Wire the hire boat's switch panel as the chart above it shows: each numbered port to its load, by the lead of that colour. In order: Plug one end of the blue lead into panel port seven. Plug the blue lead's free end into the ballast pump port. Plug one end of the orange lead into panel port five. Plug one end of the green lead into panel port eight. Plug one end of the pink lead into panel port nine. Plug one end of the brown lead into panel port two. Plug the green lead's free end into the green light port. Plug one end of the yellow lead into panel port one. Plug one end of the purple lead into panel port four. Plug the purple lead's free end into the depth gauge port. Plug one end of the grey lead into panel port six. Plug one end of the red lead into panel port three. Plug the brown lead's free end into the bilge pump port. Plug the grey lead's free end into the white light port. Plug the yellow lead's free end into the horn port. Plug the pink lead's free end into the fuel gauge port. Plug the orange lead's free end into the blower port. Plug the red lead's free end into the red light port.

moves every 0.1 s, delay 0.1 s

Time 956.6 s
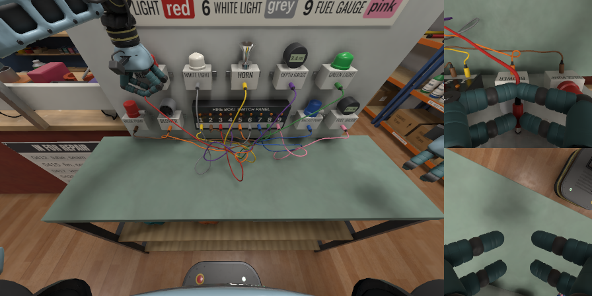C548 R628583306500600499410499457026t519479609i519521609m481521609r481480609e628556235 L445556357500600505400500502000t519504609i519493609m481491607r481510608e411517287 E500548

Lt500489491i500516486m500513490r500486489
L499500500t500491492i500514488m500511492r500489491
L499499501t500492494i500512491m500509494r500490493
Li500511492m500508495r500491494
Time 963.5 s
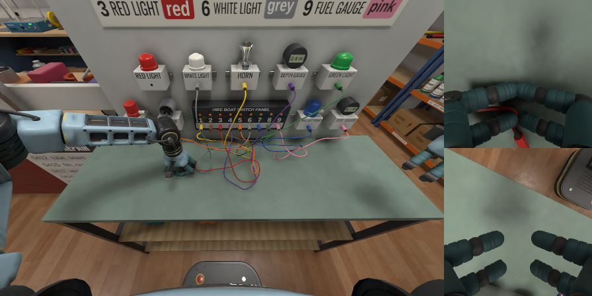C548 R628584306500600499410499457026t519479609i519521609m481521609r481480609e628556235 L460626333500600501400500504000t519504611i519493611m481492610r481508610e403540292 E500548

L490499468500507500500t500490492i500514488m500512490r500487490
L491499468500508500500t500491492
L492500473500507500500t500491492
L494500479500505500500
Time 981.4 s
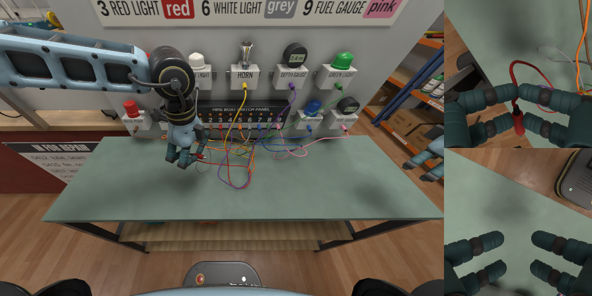C548 R628583306500600499410499457026t519479609i519521609m481521609r481480609e628556235 L480579316500600500544500590000t519507608i519493608m481489608r481512608e413508281 E500548

L493490493500434500500
L493489495500437500500e501488487
L490487497500441500500e496495491
L482482502500450500500e486504494
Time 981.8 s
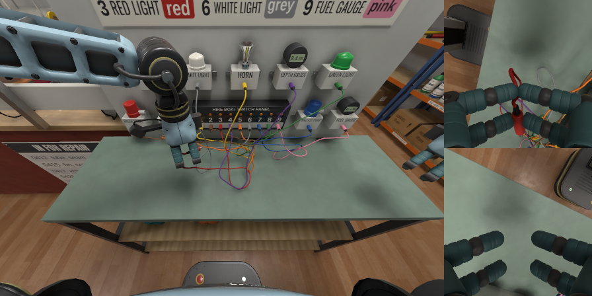C548 R628583306500600499410499457026t519479609i519521609m481521609r481480609e628556235 L478576314500600501468499595000t519507608i519493608m481489608r481512608e413502275 E500548

L473478506499459500500e478510494
L465474509499466500500e474512492
L461473511500471500500e474514492
L460472512500473501500e478511490
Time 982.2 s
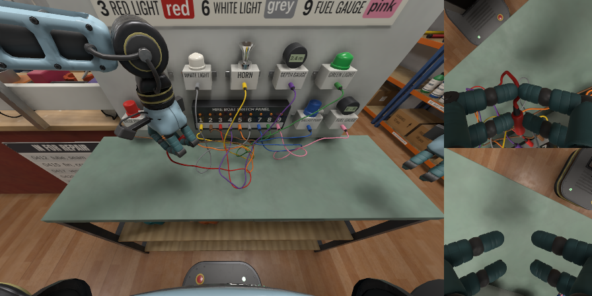C548 R628583306500600499410499457026t519479609i519521609m481521609r481480609e628556235 L470569315501600500418500557000t519507608i519493608m481489608r481512608e406505272 E500548

L461473514500475501500e481511493
L463477518500479501500e486511497
L466481523501484501500
L469486529501490501500
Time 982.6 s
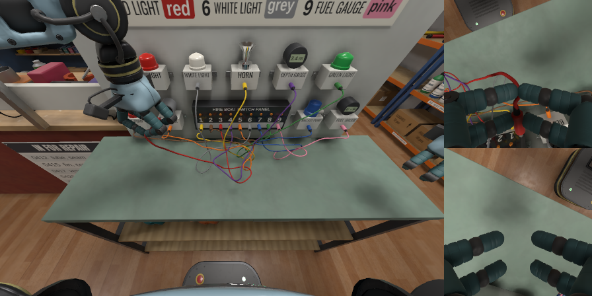C548 R628583306500600499410499457026t519479609i519521609m481521609r481480609e628556235 L457559320501600500405500530000t519507608i519493608m481489608r481512608e399509269 E500548

L472489533501494501500
L477492535501496500500
L481496536502497500500
L488499536
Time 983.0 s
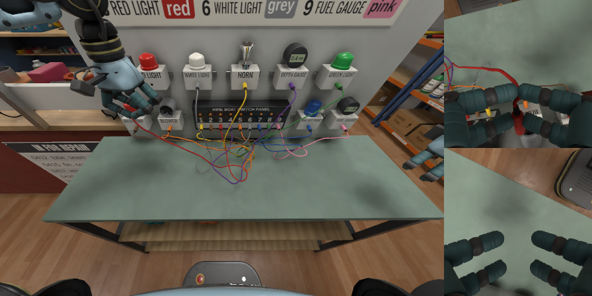C548 R628583306500600499410499457026t519479609i519521609m481521609r481480609e628556235 L448555331501600501402500520000t519507608i519493608m481489608r481512608e399511271 E500548

L494503535
L498504533
L500504530
L500503523502500500500
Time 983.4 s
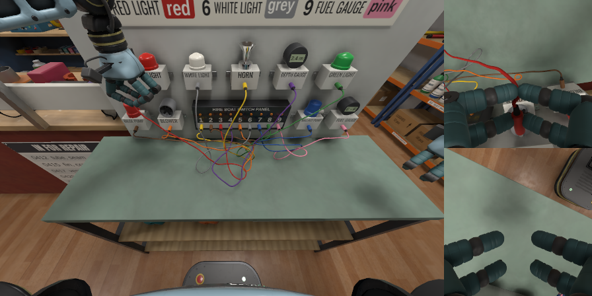C548 R628583306500600499410499457026t519479609i519521609m481521609r481480609e628556235 L445556343501600501402500518000t519507608i519493608m481489608r481512608e404512278 E500548

L500502515
hold
L499500502
L499499500
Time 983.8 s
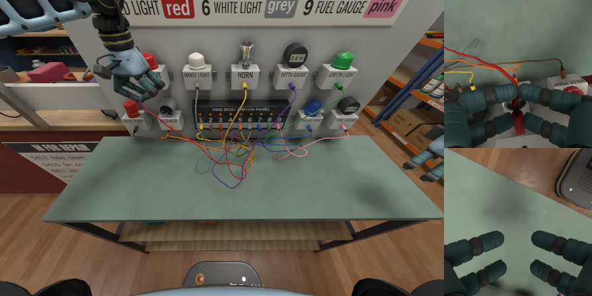C548 R628583306500600499410499457026t519479609i519521609m481521609r481480609e628556235 L445556349501600502402500518000t519507608i519493608m481489608r481512608e408512281 E500548

hold
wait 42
L499500499500499500500
L499500503500498500500
L499500506500497500500
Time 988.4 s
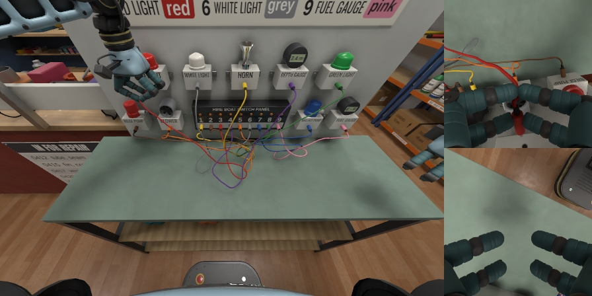C548 R628583306500600499410499457026t519479609i519521609m481521609r481480609e628556235 L445556350501600503402500518000t519507608i519493608m481489608r481512608e408512281 E500548

L500499509500497500500
L500500510500497500500
L500500508
L499500505500499500500
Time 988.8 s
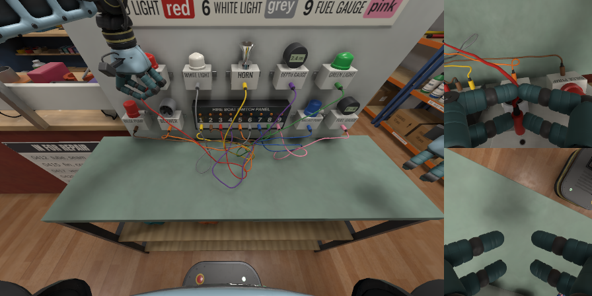C548 R628583306500600499410499457026t519479609i519521609m481521609r481480609e628556235 L445556352500600503401500515000t519507608i519493608m481489608r481512608e410513284 E500548

L498499502
hold
hold
hold
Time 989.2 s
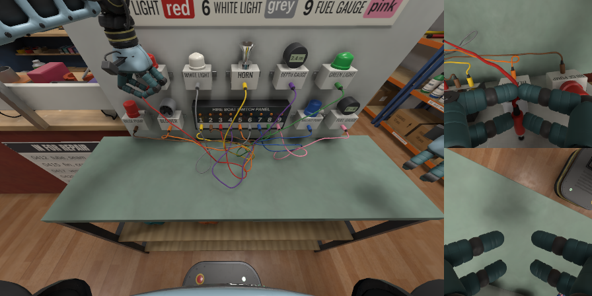C548 R628583306500600499410499457026t519479609i519521609m481521609r481480609e628556235 L445556354500600502401500513000t519507608i519493608m481489608r481512608e411513285 E500548

hold
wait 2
L499499499
L499499500
L499499501
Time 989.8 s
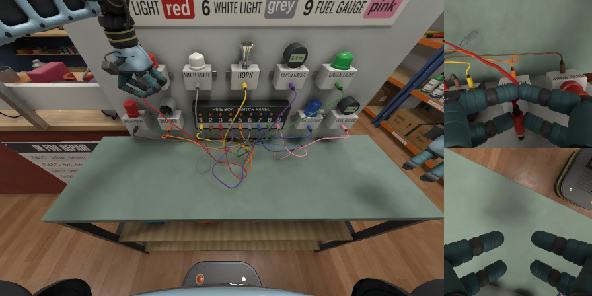C548 R628583306500600499410499457026t519479609i519521609m481521609r481480609e628556235 L445556354500600502401500513000t519506608i519494608m481489608r481512608e412513285 E500548

hold
hold
L499500500
hold
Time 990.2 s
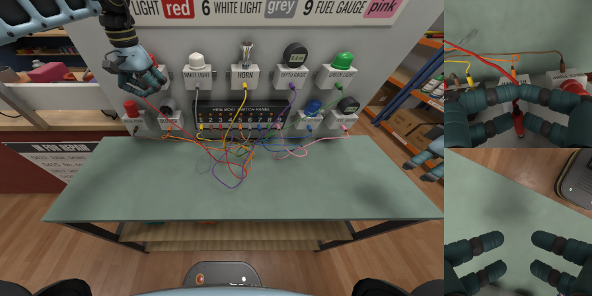C548 R628583306500600499410499457026t519479609i519521609m481521609r481480609e628556235 L445556355500600502401500513000t519506608i519494608m481489608r481512608e412513285 E500548

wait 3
L499500500
L499500501
L499500502
hold
hold
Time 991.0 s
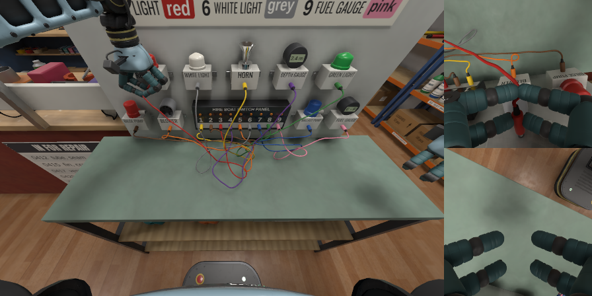C548 R628583306500600499410499457026t519479609i519521609m481521609r481480609e628556235 L445556356500600503401500513000t519506608i519494608m481489608r481512608e413513286 E500548

hold
Lt500490492i500514487m500516487r500484487
L499500499i500515486m500517486r500483486
L499500500t500490491i500516486
L499500502
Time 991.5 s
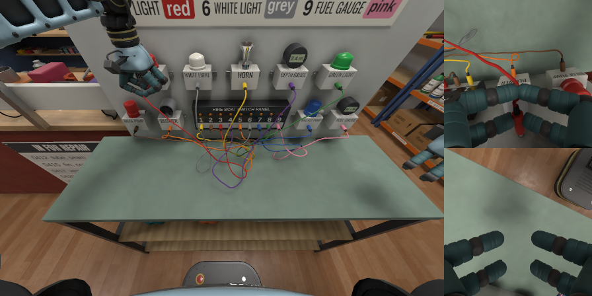C548 R628583306500600499410499457026t519479609i519521609m481521609r481480609e628556235 L445556356500600503401500513000t519505607i519494607m481490608r481512608e413514286 E500548

L499500505
L499500508
L499501510
L499502512
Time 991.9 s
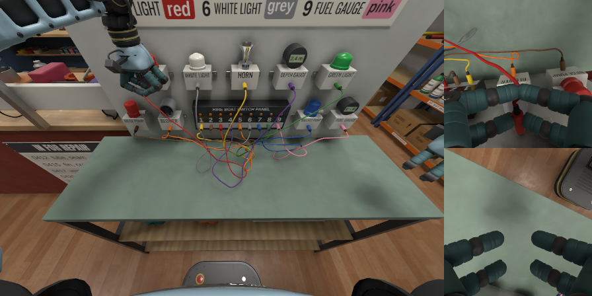C548 R628583306500600499410500457026t519479609i519521609m481521609r481480609e628556236 L445556358500600503401500513000t519505607i519494607m481490608r481511608e414514288 E500548

L499502511t500490492
L499502508
L499501503
L499501500
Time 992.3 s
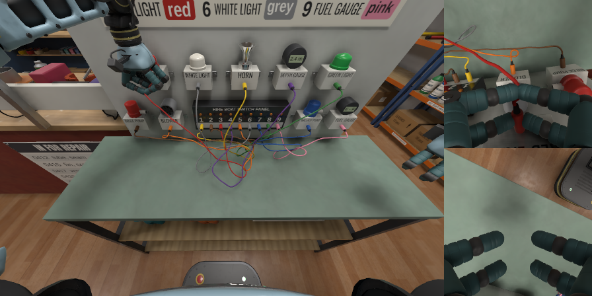C548 R628583307500600500410500457026t519479609i519521609m481521609r481480609e628556237 L445556359500600503401500513000t519505607i519494607m481490608r481511608e415515290 E500548

L499501497
L499501495
hold
L499500496
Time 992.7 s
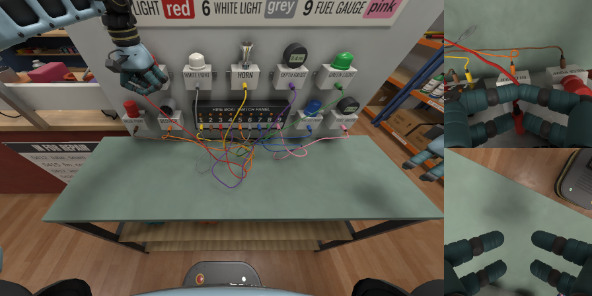C548 R628583306500600499410499457026t519479609i519521609m481521609r481480609e628556235 L445556357500600503401500513000t519505607i519494607m481490607r481511608e414514287 E500548

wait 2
Lt500492493i500513488m500514488r500485487
Lt500501498i500503496m500506495r500494494
L499500498t500511501i500490501m500494500r500505500
Lt500515502i500485502m500490502r500509501
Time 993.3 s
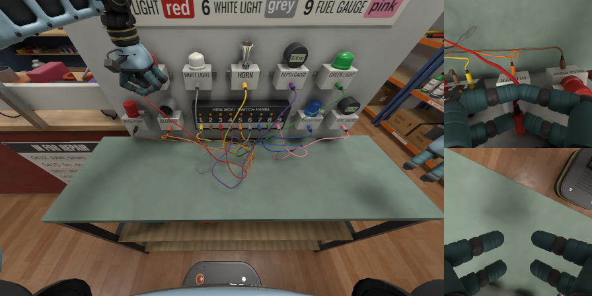C548 R628583306500600499410499457026t519479609i519521609m481521609r481480609e628556234 L445556357500600503401500513000t519506607i519494607m481490607r481512608e414514286 E500548

Lt500514502i500484502m500489502r500509502
Lt500508501i500490501
L499500499t500502500i500496500m500497500r500503500
Li500500501
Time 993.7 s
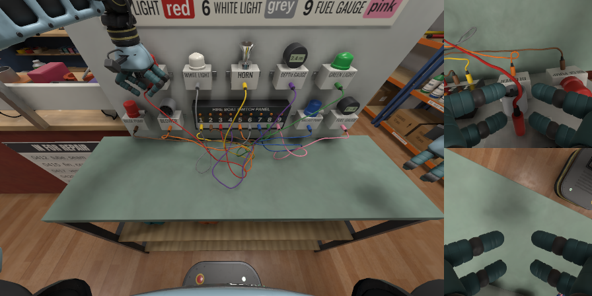C548 R628583306500600499410499457026t519479609i519521609m481521609r481480609e628556235 L445556357500600503401500513026t519521609i519479609m481480609r481520609e414514287 E500548

Li500501500
Lt500499500r500499500
L499499499
hold
L499497498
L499492496
